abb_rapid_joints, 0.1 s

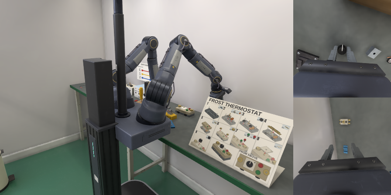R joints -34 60 -60 92 54 34 45, 588 -240 141, 34 -3 -94, -94 -2 -34, 58. L joints -21 56 -23 119 -4 9 122, 374 165 15, 0 0 -100, 93 36 0, 29. Torso joints 583. Base. Camera -572 -877 612, 60 73 -31, 77 -64 0
T_ROB_R: MoveAbsJ [-33.7,59.7,-59.6,92.4,54.2,33.6,45.2], vmax, fine, tool0;
T_ROB_R: g_MoveTo 58.3;
T_ROB_L: MoveAbsJ [-20.6,55.7,-23.4,119.5,-4.5,9.4,122.2], vmax, fine, tool0;
T_ROB_L: g_MoveTo 28.9;
Set_torso [583.1];
Set_base [0.0,0.0,0.0];

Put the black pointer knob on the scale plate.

T_ROB_L: MoveAbsJ [-20.9,55.0,-23.6,119.7,-4.5,9.9,122.1], vmax, fine, tool0;
T_ROB_L: g_MoveTo 21.3;
Set_base [0.0,-0.2,0.0];
